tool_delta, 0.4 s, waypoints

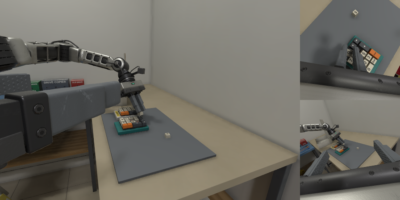R -92 34 151, 35 7 93, 94 0 -35, 110. L -36 220 609, 44 80 -41, -69 1 -73, 15. Camera 299, 0 28 96, 100 -2 0

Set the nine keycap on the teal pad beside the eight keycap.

R500500500 L507527516471500539498
